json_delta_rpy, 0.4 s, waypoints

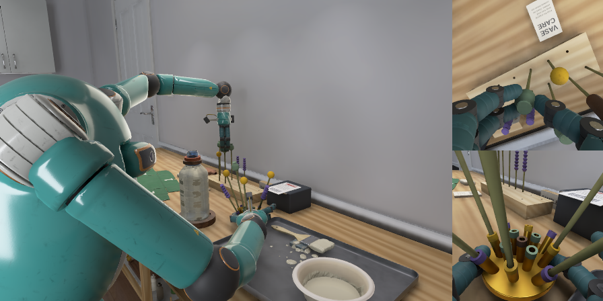R 478 216 34, 26 94 -21, 96 -23 14, 86, tips 0 -50 148, 12 76 146, -12 29 147. L 463 547 189, -2 -9 -100, 14 99 -9, 11, tips 0 14 144, 12 -14 146, -12 -14 146. Base. Camera 211 -711 447, 20 96 -21, 98 -21 -3

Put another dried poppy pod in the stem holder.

{"right": {"position": {"x": 0.3, "y": 0.2, "z": -0.5}, "rotation": {"roll": -0.1, "pitch": 0.0, "yaw": 0.0}, "grip": 0.56, "thumb": {"thumb_x": 0.0, "thumb_y": 4.4, "thumb_z": 0.5}, "index": {"index_x": 0.0, "index_y": 0.1, "index_z": -0.1}, "middle": {"middle_x": 0.0, "middle_y": -12.6, "middle_z": -3.9}}, "left": {"position": {"x": 0.0, "y": 0.0, "z": 23.0}, "grip": 0.00, "thumb": {"thumb_x": 0.0, "thumb_y": -16.8, "thumb_z": -8.6}, "index": {"index_x": 0.0, "index_y": 16.0, "index_z": -6.0}, "middle": {"middle_x": 0.0, "middle_y": 11.9, "middle_z": -4.8}}}
